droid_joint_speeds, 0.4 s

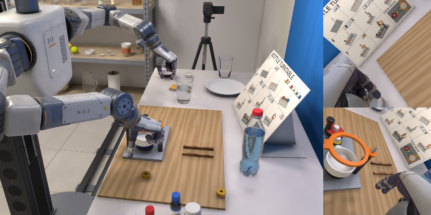R joints 95 68 -109 122 79 -40 7, 464 -201 122, 0 0 -100, 64 77 0, 94, tips 15 -8 124, 24 101 125, 6 102 125, -10 41 65, -21 39 59. L joints 58 81 -64 129 57 -60 46, 469 308 152, 0 0 -100, -99 14 0, 14, tips 15 -26 124, 15 -68 126, 6 -43 74, -9 -40 66, -21 -39 59. Torso joints 650. Camera 632 -1004 689, -13 88 -46, 99 14 0

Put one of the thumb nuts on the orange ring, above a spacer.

[-0.23, -0.08, -0.18, -0.14, -0.37, 0.30, 0.19, 0.02, 0.000, 0.000, 0.000, 0.000, 0.000, 0.000, 0.000, 0.000, 0.000, 0.000, 0.000, 0.000, 0.000, 0.000, 0.000, 0.02, 0.01, 0.01, 0.01, 0.02, -0.02, -0.01, 0.85, 0.000, 0.000, 0.000, 0.000, 0.000, 0.000, 0.000, 0.000, 0.000, 0.000, 0.000, 0.000, 0.000, 0.000, 0.000, -0.008]
